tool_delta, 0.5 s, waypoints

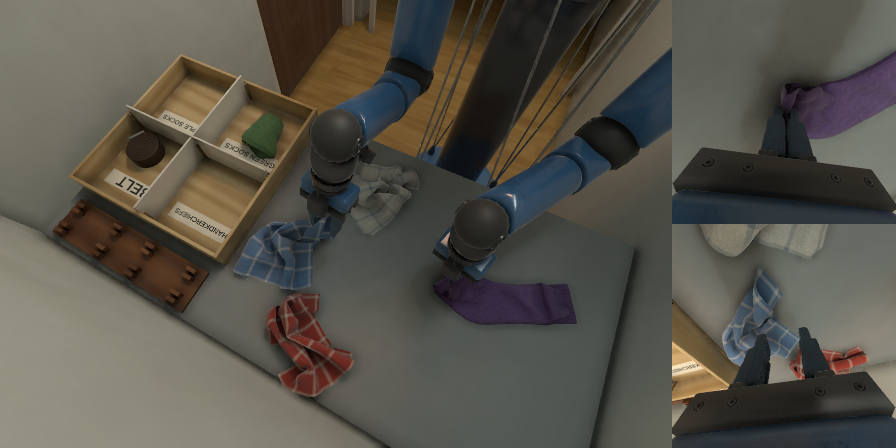R -47 615 252, -13 97 -20, 82 -1 -57, 39. L 215 692 168, 9 99 -8, 72 -12 -68, 7. Base. Camera 731, -4 93 37, 100 4 0

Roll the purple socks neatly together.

R500500500 L499489506473499499504 B500500500
